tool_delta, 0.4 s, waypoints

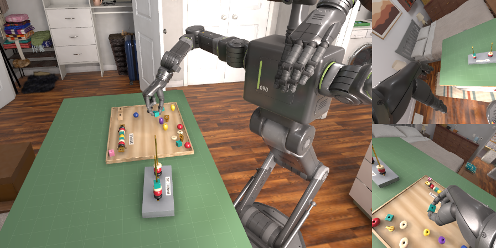R -128 526 992, 13 95 -28, -90 0 -43, 6, tips 15 33 124, 16 61 126, 7 45 63, -10 41 57, -22 41 52. L 234 204 541, 0 100 0, 77 0 64, 96, tips 15 12 123, 21 -106 124, 4 -106 125, -13 -107 122, -28 -104 102. Base. Camera 643, 0 51 86, 100 0 0

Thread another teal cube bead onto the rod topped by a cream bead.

R599532488495501515494t501512497i502489497m500500500r500500500l500501499 L500500500500500500500 B500500500
